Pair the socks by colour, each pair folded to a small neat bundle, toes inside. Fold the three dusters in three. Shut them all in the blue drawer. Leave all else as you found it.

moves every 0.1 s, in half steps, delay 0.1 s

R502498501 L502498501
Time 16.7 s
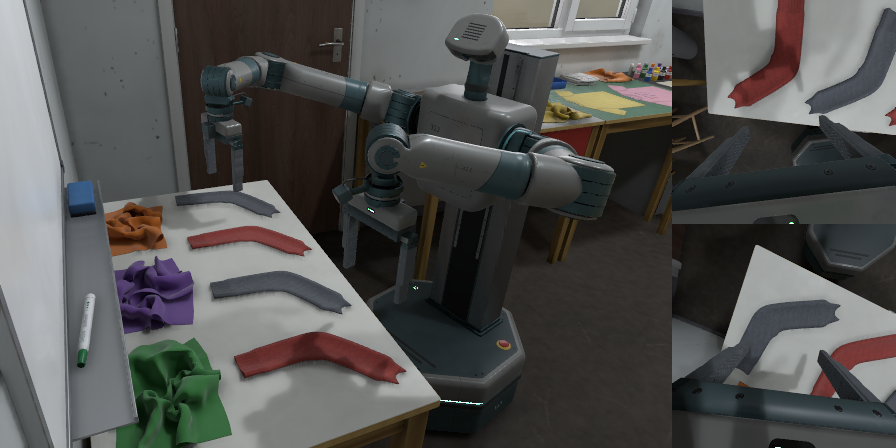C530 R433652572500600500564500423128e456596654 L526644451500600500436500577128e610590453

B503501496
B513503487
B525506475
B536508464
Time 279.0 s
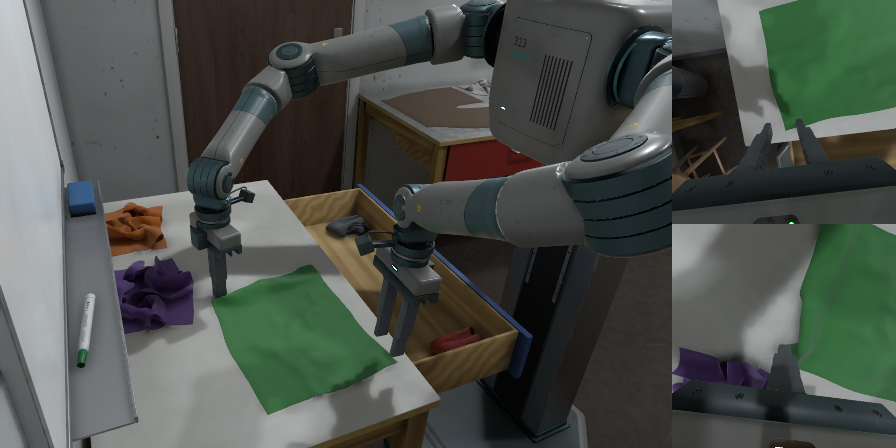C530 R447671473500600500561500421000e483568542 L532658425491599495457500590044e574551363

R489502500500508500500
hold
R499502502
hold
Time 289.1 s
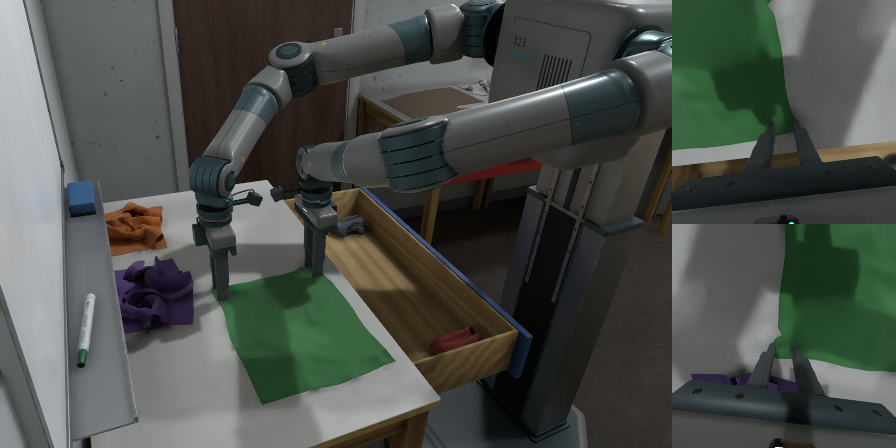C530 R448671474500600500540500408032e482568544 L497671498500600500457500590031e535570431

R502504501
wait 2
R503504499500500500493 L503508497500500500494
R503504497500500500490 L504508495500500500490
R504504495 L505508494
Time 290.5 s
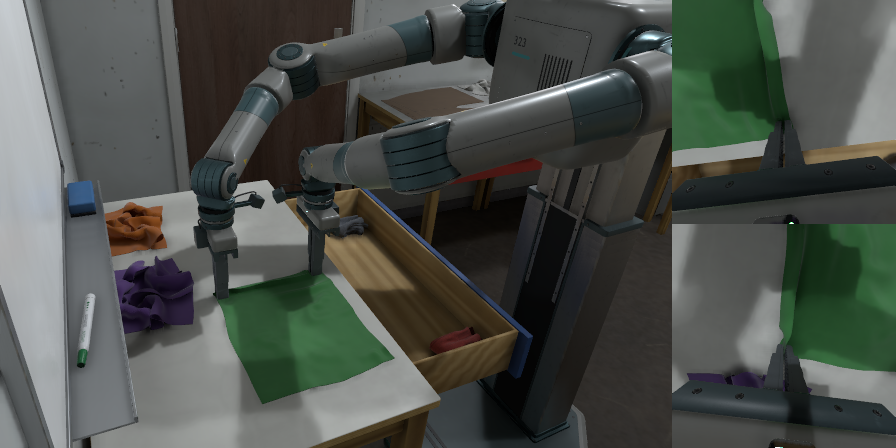C530 R449671472499600500540500408002e483568542 L498671496500600500457500591004e536570428

R507504494
hold
hold
R503504497
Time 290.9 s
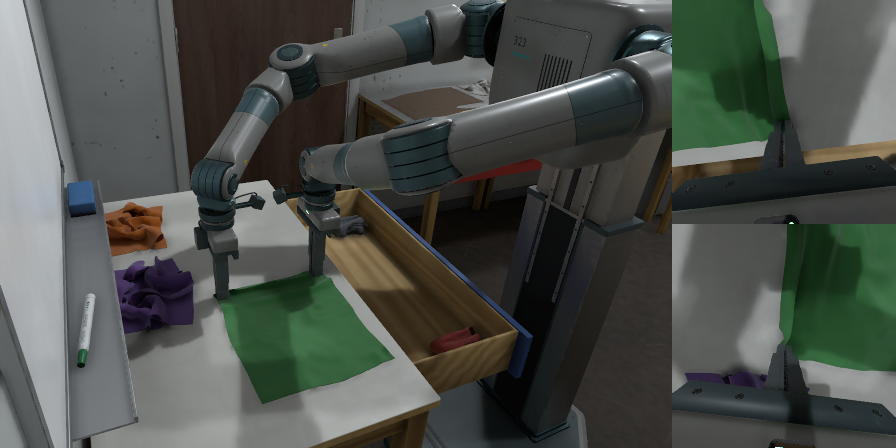C530 R449671471499600500540500408002e483569541 L498671496500600500457500590004e536570427

L505508494
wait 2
R504490495502500501500 L506492492502500501500
R506474492505500502500 L507476490505500502500
R507458490509500504500 L507460490507500503495
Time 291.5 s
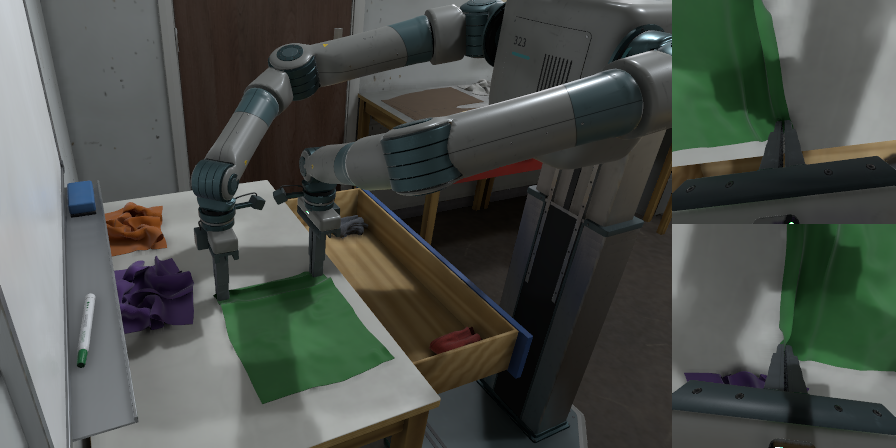C530 R450671471499600500540500408002e483568541 L498671495500600500457500590003e536569426

R507450490509500504500 L508450492509500504500
R508462492 L508462497
L505478498
R503492499503500499500
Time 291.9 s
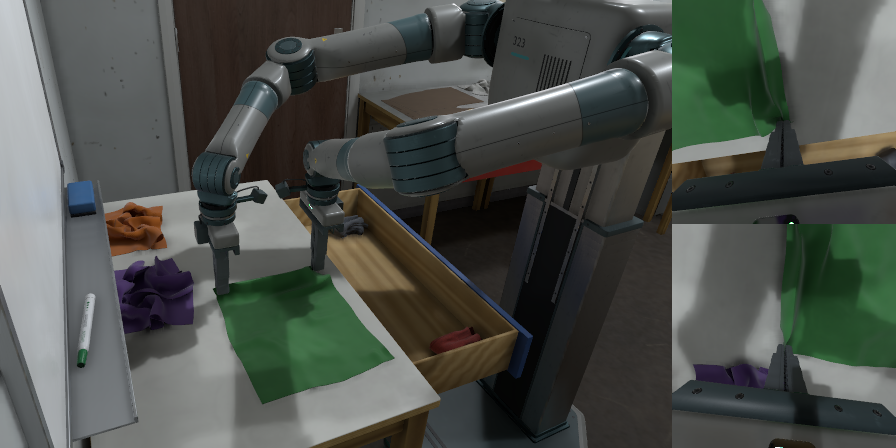C530 R450665469497600504540505409002e482564539 L499665494497600504458495590001e537566421

hold
hold
hold
hold
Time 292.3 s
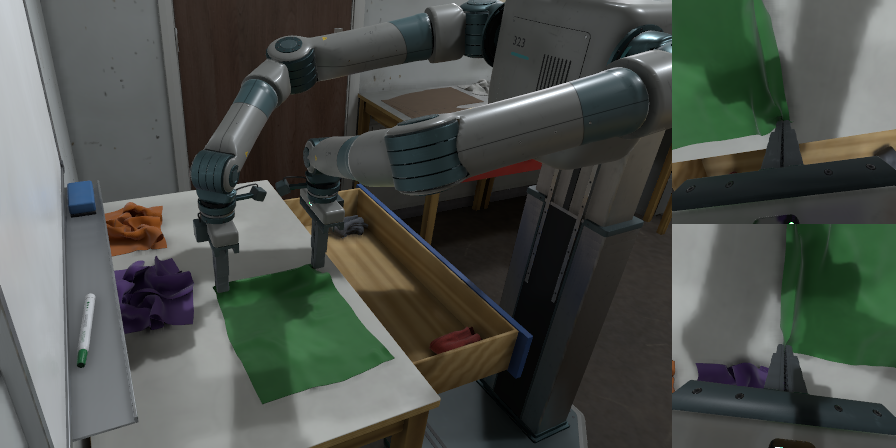C530 R450664469498600505540506409002e482564538 L499664494498600505458495590001e537566420

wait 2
R503496499
Re501510498 Le497500501
Re500514500 L504496500e496502498
Re497516501 Le497506497
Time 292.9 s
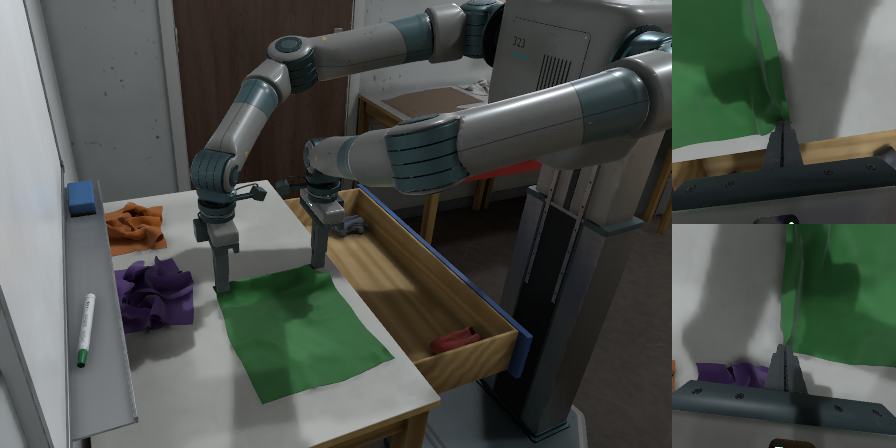C530 R450664469498600505540506409002e482564539 L499664494498600505458495590001e536565420

Re497516501 L503496499e498510495
Re497518501 Le498514495
Re497520503 Le498516495
Re496522505 Le497518492
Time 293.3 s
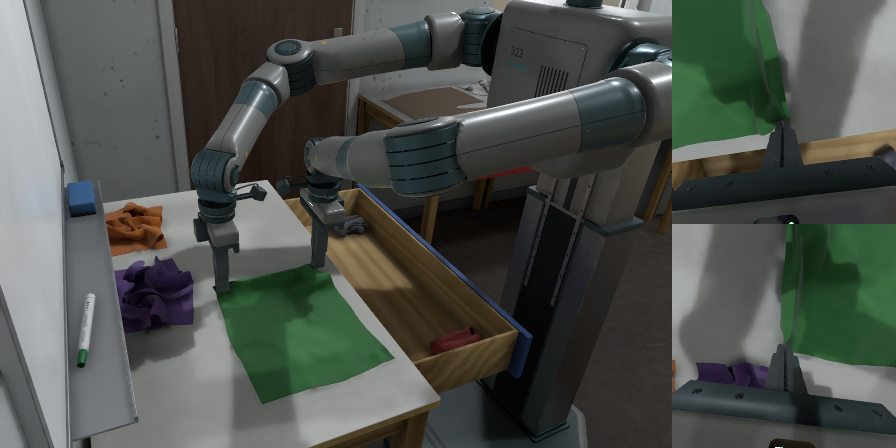C530 R450664469498600505540506409002e481567540 L499664494498600505458495590001e536567419

Re496524505 Le498522495
Re496524505 Le499522493
Re497528503 Le499522493
Re497526503 Le499522493
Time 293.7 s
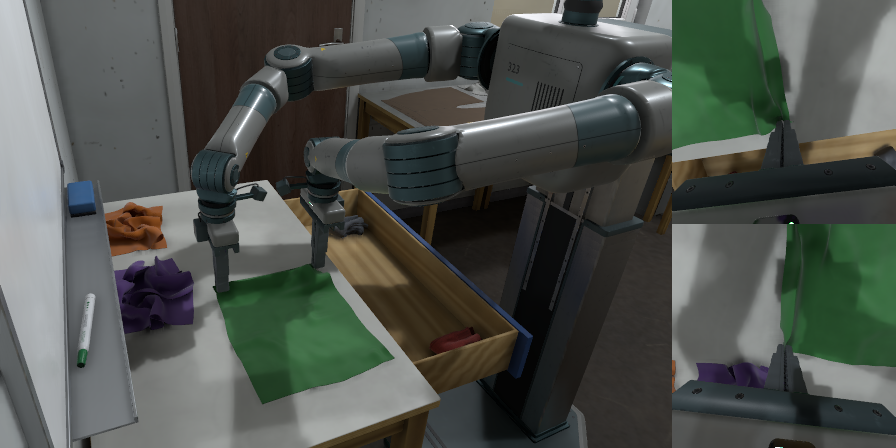C530 R450664469498600505540506409002e480570542 L499664494498600505458495590001e535570418

Re497528503 Le499524493
Re497530503 Le499526493
Re498530504 Le500526491
Re498530504 Le501526494
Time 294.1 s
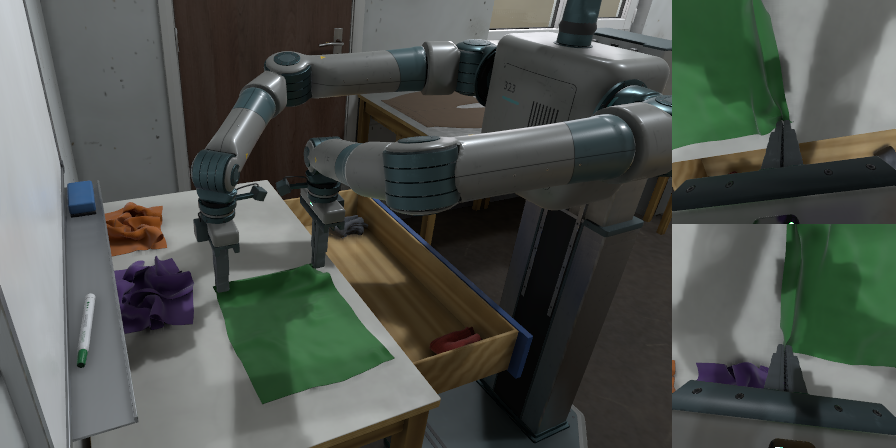C530 R450664469498600505540506409002e480574543 L499664494497600505458495590001e535573417

Re499530502 Le501526494
Re499530502 Le500526496
Re500528500 Le501526494
Re500526500 Le502524496
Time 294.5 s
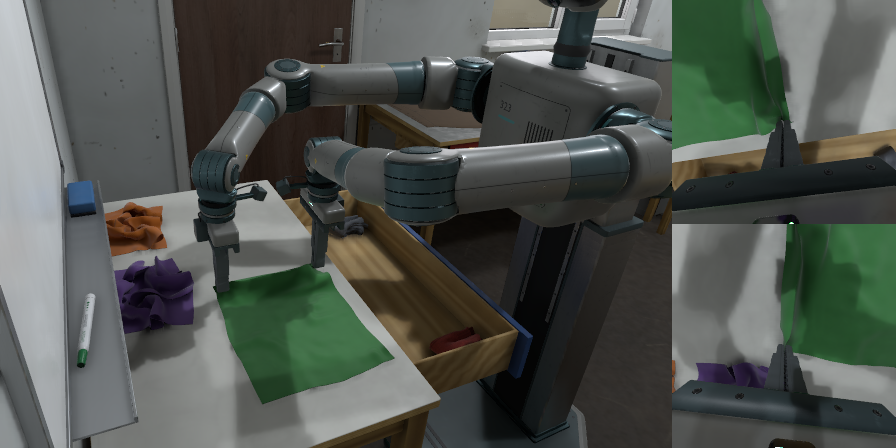C530 R450664469498600505540506409002e479578544 L499664494498600505458495590001e535576416

Re501524498 Le502522496
Re499522497 Le503518497
hold
R503500499e499520497 L503500499e503516499
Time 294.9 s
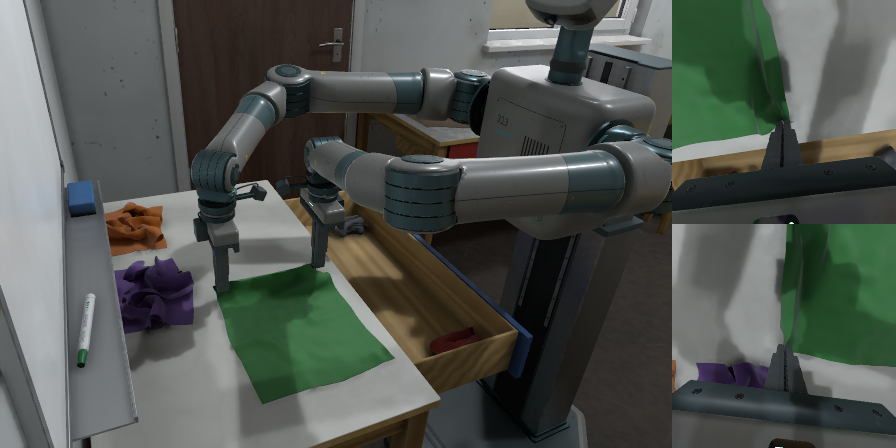C530 R450664469498600505540506409002e479581545 L499664494498600505458495590001e536579415

Re502518496 Le501516498
hold
hold
hold
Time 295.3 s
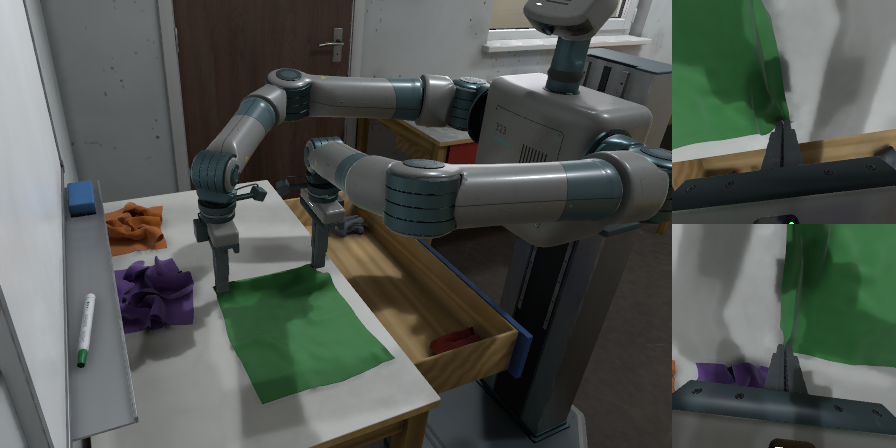C530 R450664469498600505540506409002e479582545 L499664494498600505458495590001e536580415

hold
R507488494506498505500 L506486492507498503500
R511474485512498508500 L512472483515498507500
R516462474521496512500 L517458471522498510500
R519456467527496512500 L522454461527500512500
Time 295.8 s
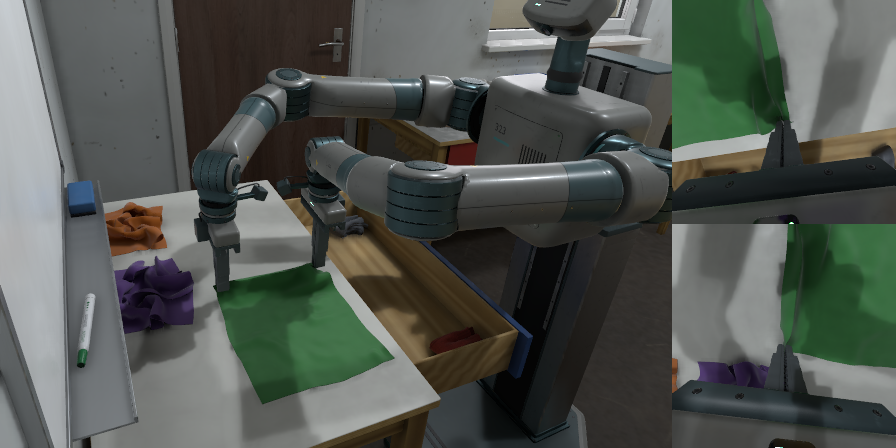C530 R451662468496600508541509409002e480580541 L499662493496600509457490590001e538580409

R522460460531496514500 L525458454531500514500
R523466453533498515500 L525464448533500515500
R528474447534500517500 L530474443533500515500
R530480443534500517500 L531480440535500515500
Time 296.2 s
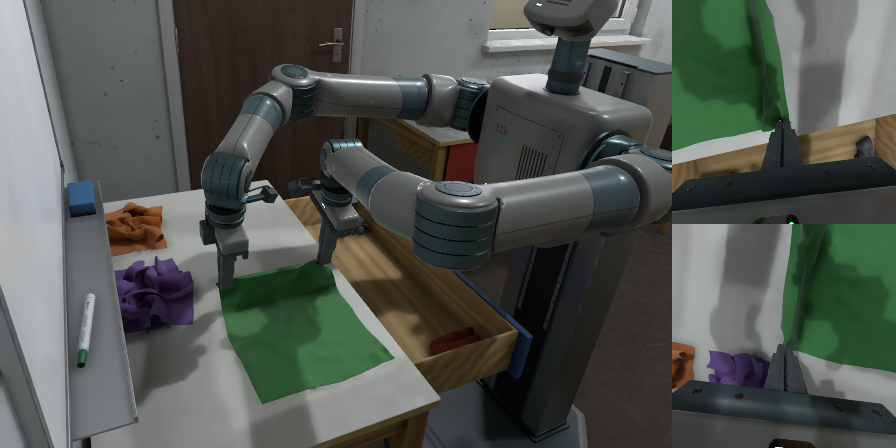C530 R454657462489596524541527413002e484576524 L503656485488596525458473587001e548582390

R530490441536500518500 L531492439535500515500
R530500443536500518500 L530502443535500515500
R528512447534500517500 L528512447534500517500e601564401
R525520450530500516500 L526522450530500516500
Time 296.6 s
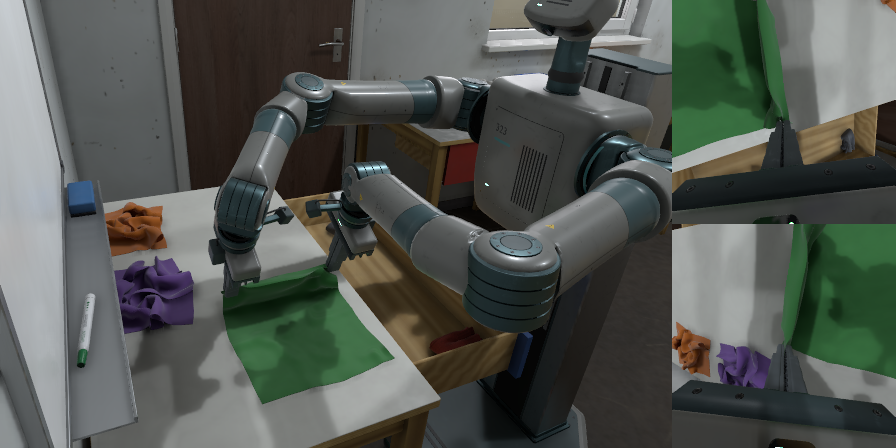C530 R458655452480588542537547420002e494578502 L508655476480588542462453580001e563591371

R526532452527500514500 L526536452527500512500
R525546454522498510500 L524550456522500510500
R521554459517498510500 L522558460516500507500
R516554468512498508500 L519558467513500506500
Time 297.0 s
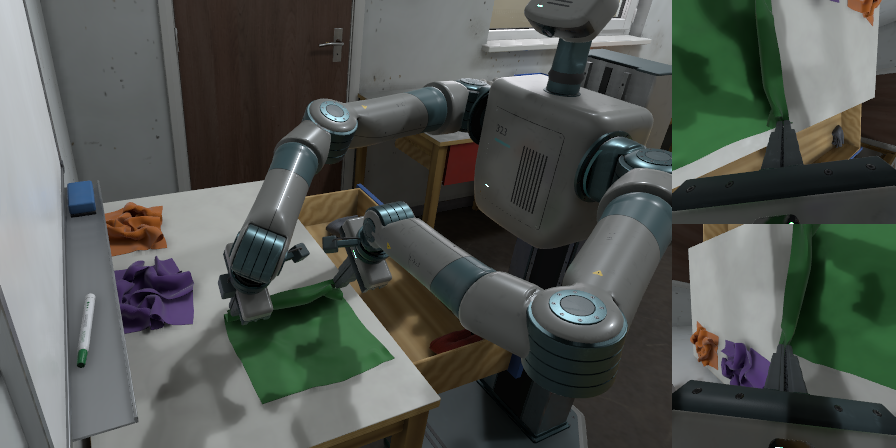C530 R462661444475580555534560428002e507588484 L511661468474580554466440572001e578601361

R513538482 L513542480
R508520492503500503500
hold
hold
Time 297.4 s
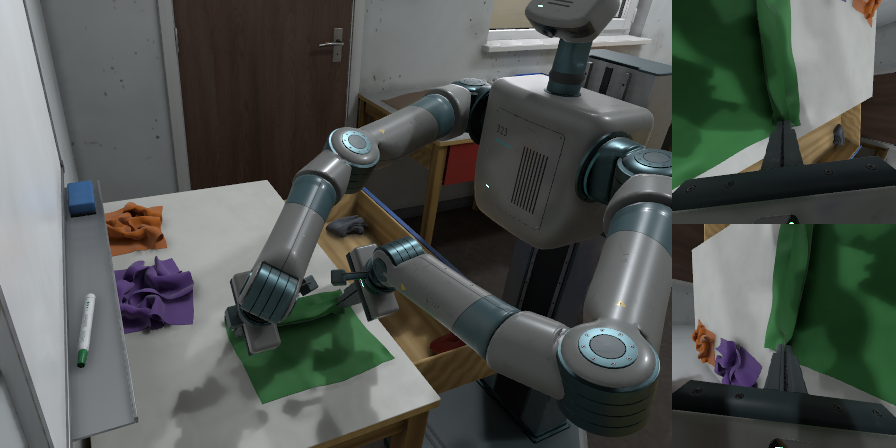C530 R464667440472577558532564430002e513594479 L513667464472577558467436569001e583606358

hold
hold
hold
hold
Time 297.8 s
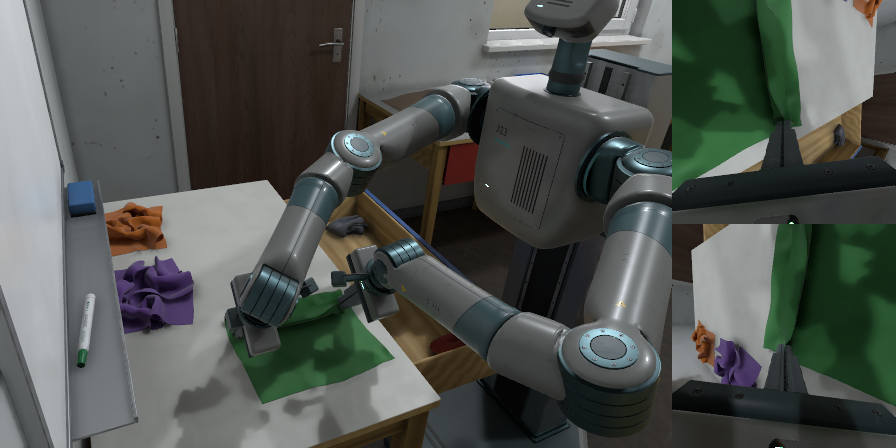C530 R464667440473577558532564430002e513594478 L513667464472577558467436569001e583606358

L500500504
R501496507 L499500506
R500496509
hold
hold
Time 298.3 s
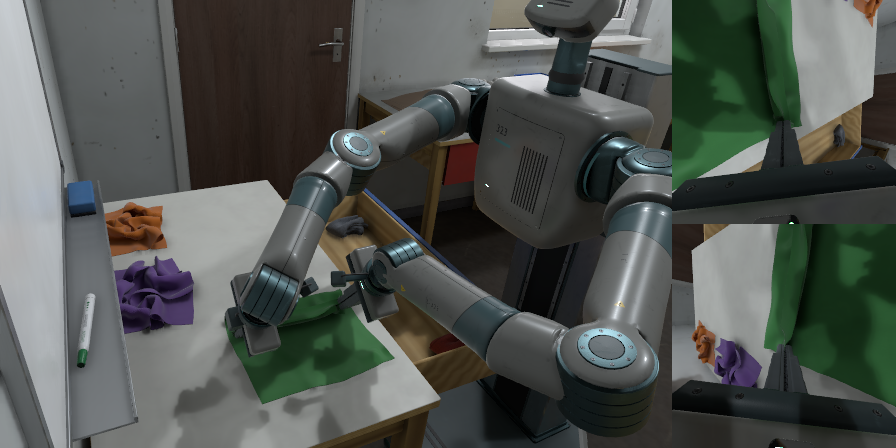C530 R463667441472577558532564430002e512594479 L513667464472577558467436569001e583606359

hold
hold
R503496503500500500510 L501494503502500501511
R504492502500500500522 L502492501500500500523
R504488500 L503488499
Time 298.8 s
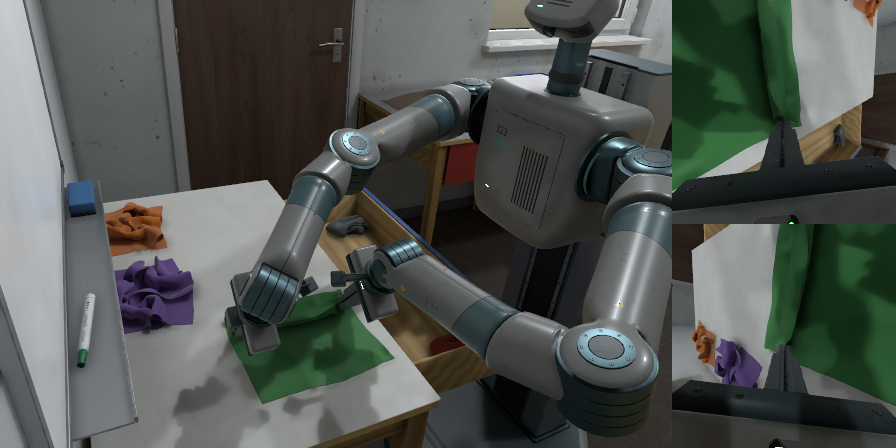C530 R463667441473577558532564430022e512594479 L513667464472576558467436569024e583606358

R505484498500500500516 L503486497500500500516
R505482498 L504482495
R506480496500500500516 L505480494500500500516
R507480494 L505478494
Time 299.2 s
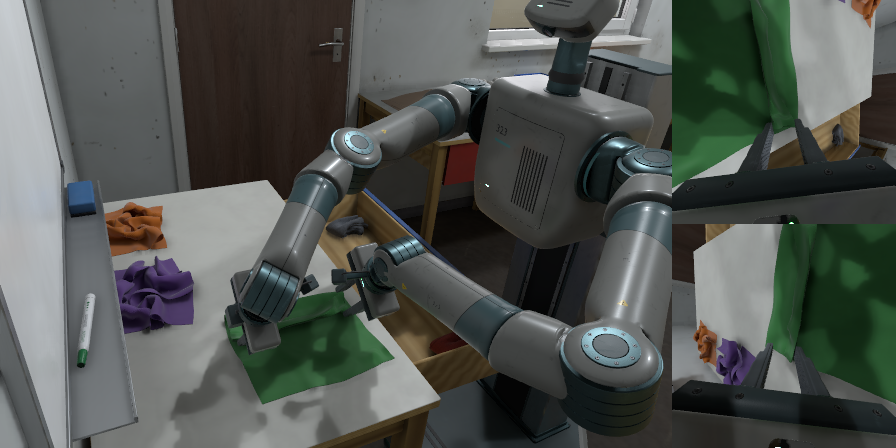C530 R464665440473576558532564431054e513593478 L513665464472576558467435569054e584605358

R507480494 L505482494
L503486497
hold
hold
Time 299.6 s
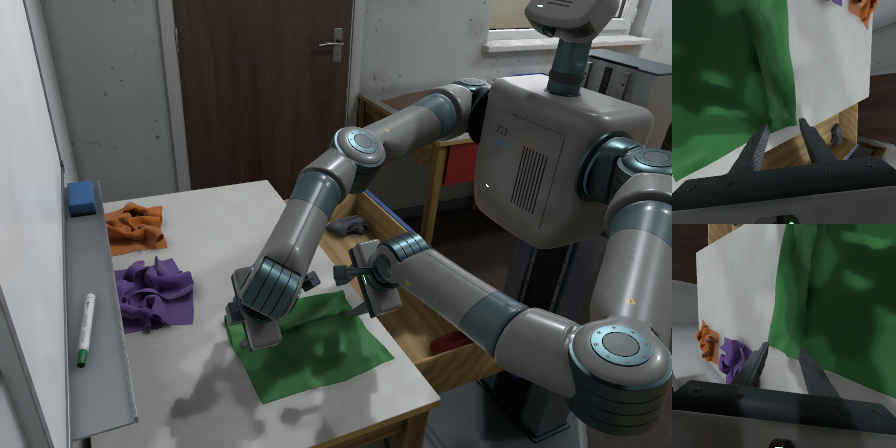C530 R464663439473576558532564431056e514592477 L514663462472576558467436569056e585604357

hold
hold
R502496505495500498500 L501498503495500498500
R502496505489498495494 L501496503489500495494
R500494504482498492500 L500496504482500492500
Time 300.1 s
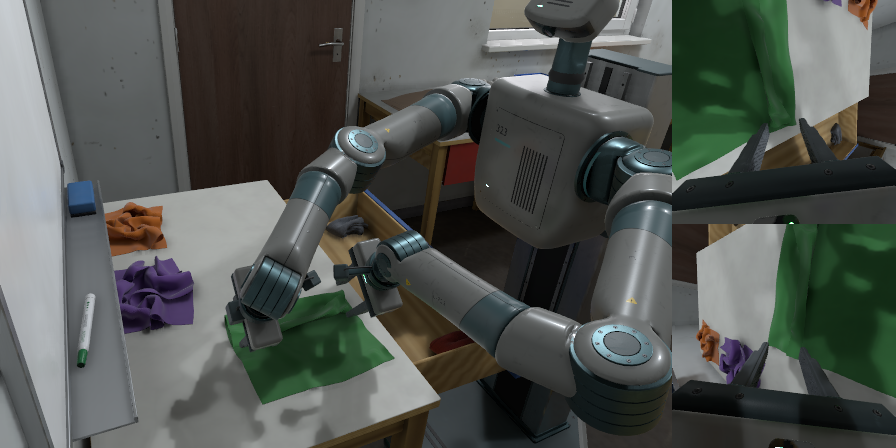C530 R465662439473577558532564430055e512591479 L514662462473577557466436569056e583603357

R500496504476500489500 L499494506476500489500
R499494502471500487500 L499494506471500487500
R499492502467500485494 L501494507469500486494e433442542
R499492502465500485500 L501494507465500485500
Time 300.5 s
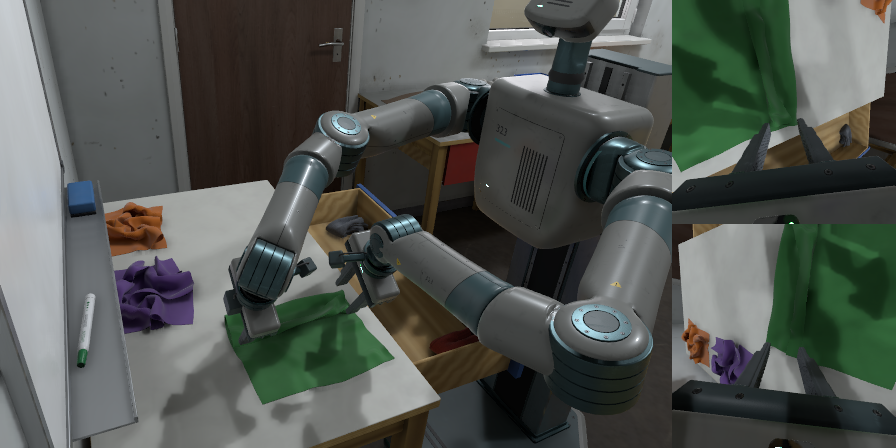C530 R464662439477585547536552423044e503585488 L514662463478585547463448577044e575596362

R499492502464500482500 L499494506463500484500
R501492503461500480500 L499494508460500482500
R499492502461500480492 L499494508460500482492
R499492502461500480500 L499492508460500482500
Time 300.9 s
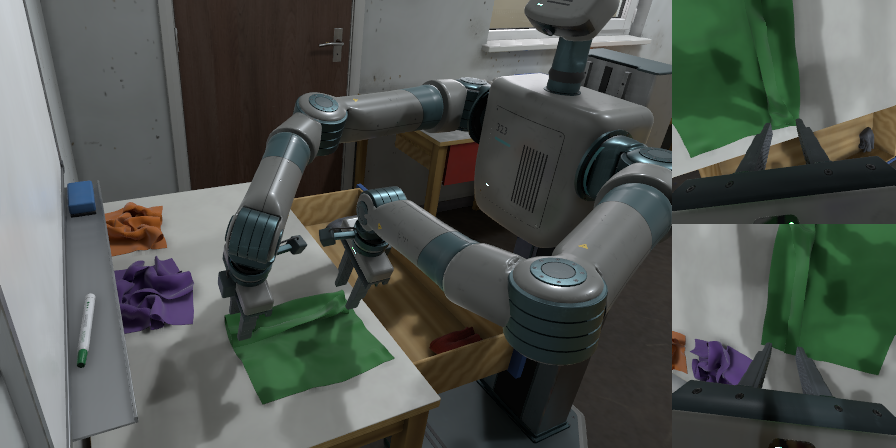C530 R464661438485594529541533415036e494581502 L514661464486594530459467585036e562586372

R500494500461500480500 L499494508460500482500
R500494500462502483500 L499494508462500483500
R499496502462502483500 L500496509463500484500
R499496502463500484500 L499498508463500484500
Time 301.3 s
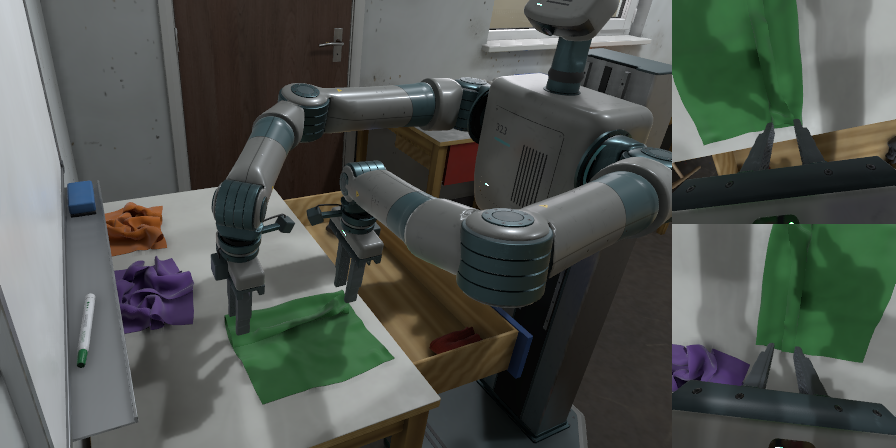C530 R463661438495600509542510410036e487582516 L513661465496600509457490590036e551578386

R499498502463500484500 L498498510465500485500
R499500502464500482500 L497500512464500482500
R498502504464500482497 L496500514463500484497
R498502505464500482500 L495502515462500483500
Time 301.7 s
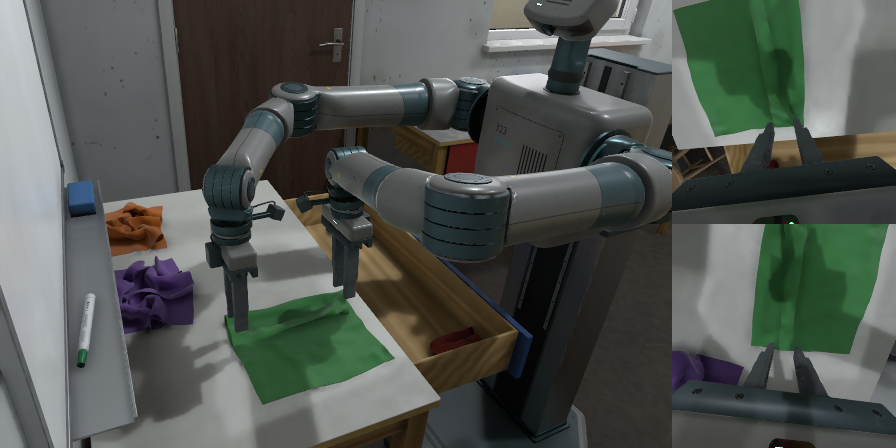C530 R463661438505599489542488410036e482586529 L513661466505599490457512590035e542575401

R497502507463500484495 L495504515463500484497e456492609
R498504505463500484500 L495506515463500484500e460500609
R498506505465500485500 L496506514465500485500e465506607
R498506505467500485500 L496506514469500486500e471510599
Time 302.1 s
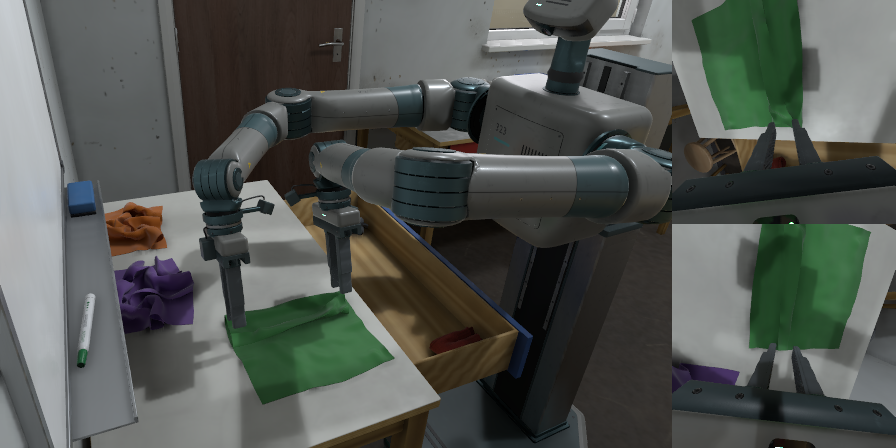C530 R462662439514594470540467415030e480594542 L511662469515594470459534585030e536574418

R498508505471500487500 L497508512471500487500
R498506504474500489500 L499506508476500489500
R501508503480500491500 L499508506480500491500
R503510499485500493500 L501510503485500493500
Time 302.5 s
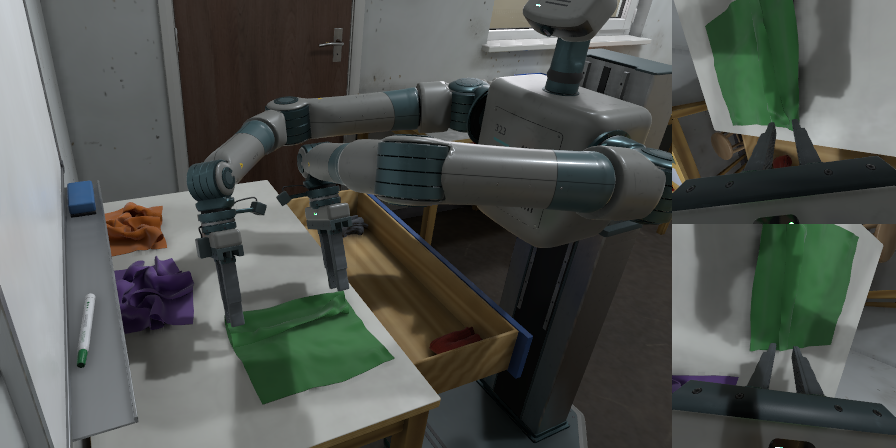C530 R461663440521587455537451421030e480601550 L511663471522587456462549578030e532576430

R503512497489500495500 L502514501489500495500
R503516497491500496500 L503516497493502497500
R503516497493500497500 L503516497494502499500
R503516497495500498500 L503514497494500499500
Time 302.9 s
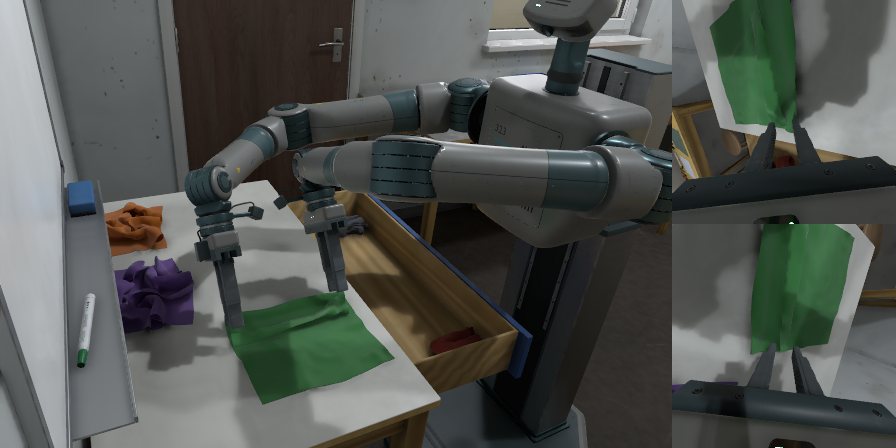C530 R461665440523583450536445425030e480605552 L510666471524583451464555575030e532578435

R503512497496500498500 L503512499
R503508497
hold
hold
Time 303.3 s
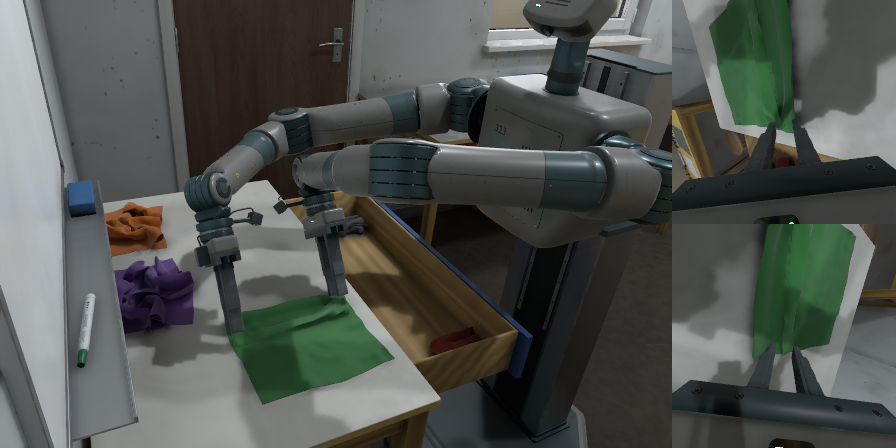C530 R462667440524582448535443426030e480606552 L510668471525582449464557574030e531580436

hold
hold
L502498496
L502498495
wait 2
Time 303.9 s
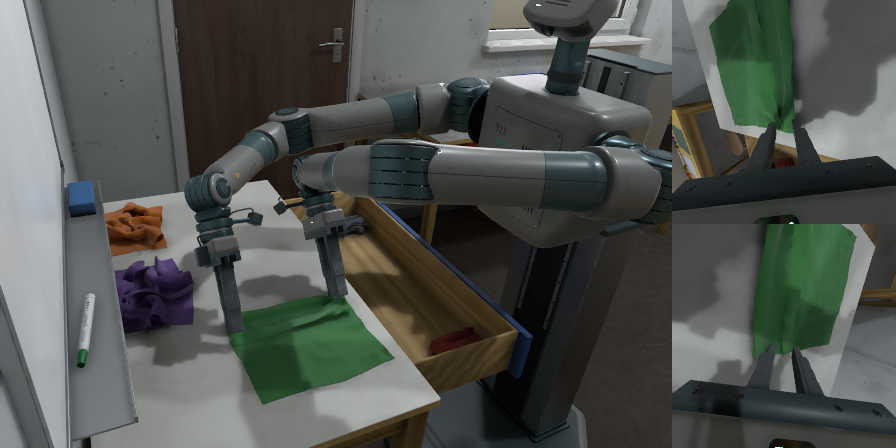C530 R462667440524582448535443426030e480606552 L510668470525582449464557574030e531580436

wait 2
R504500495 L505498494
R508500492 L508498488
R510500487 L511498481
R513498482 L513498475
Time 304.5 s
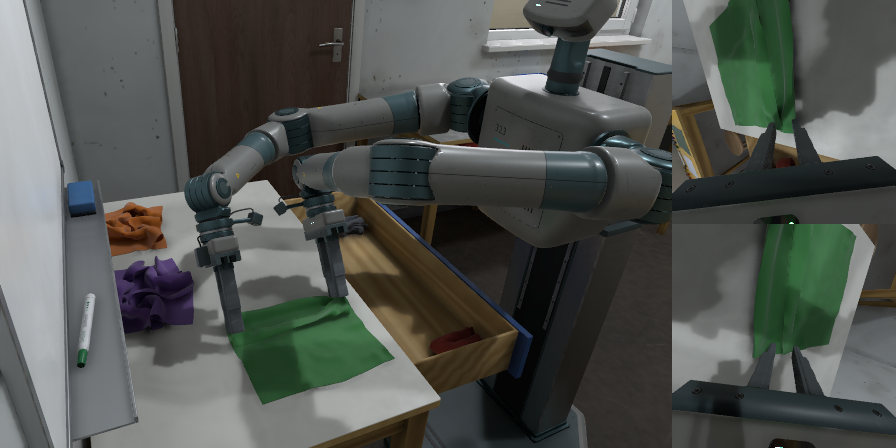C530 R462667439524582448535443426030e481606552 L511668469525582449464557574030e532579434

R512498479 L513496471
R512498477 L514496469
R512498479 L514496469
R511498481 L515498472
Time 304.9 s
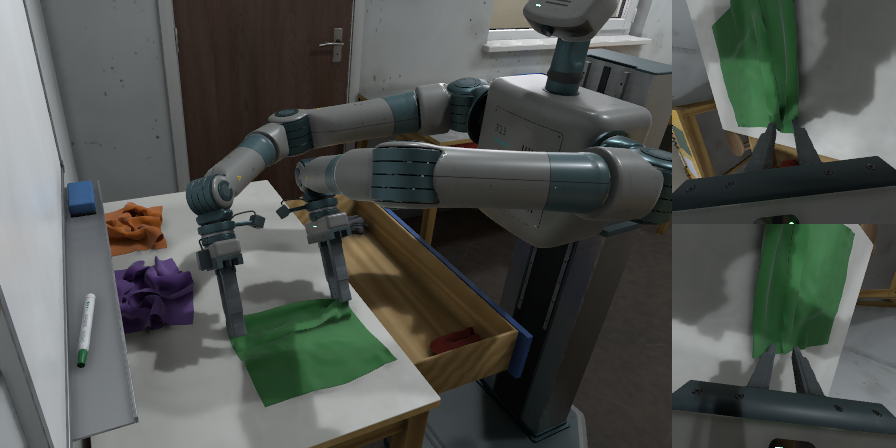C530 R463667436524582448535443426030e481606549 L513667465524582449464557574030e532578429

R510498483 L513498475
R508498486 L511498481
hold
R504498495
